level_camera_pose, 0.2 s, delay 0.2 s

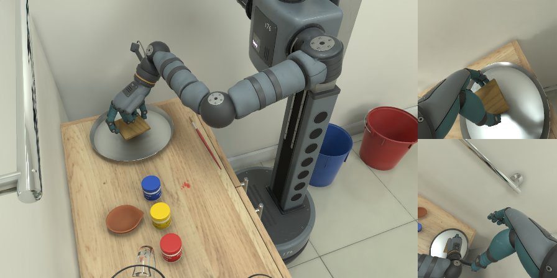R -187 295 761, 0 100 0, -94 0 -35, 96, tips 15 -12 123, 21 106 124, 4 106 125, -13 107 122, -28 104 102. L -219 708 764, 0 100 0, 81 0 58, 75, tips 16 -2 125, 24 -92 125, 6 -92 125, -10 -43 56, -22 -42 51. Camera 1554, 1 71 70, 100 -1 0
R453574440500600500406500465096t500500500i500500500m500500500r500500500l500500500 L445677441500600500581500558075t500500500i500500500m500500500r500500500l500500500

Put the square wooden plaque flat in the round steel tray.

L445684441500600500581500558060t501479499i499511500m500508500l501501501
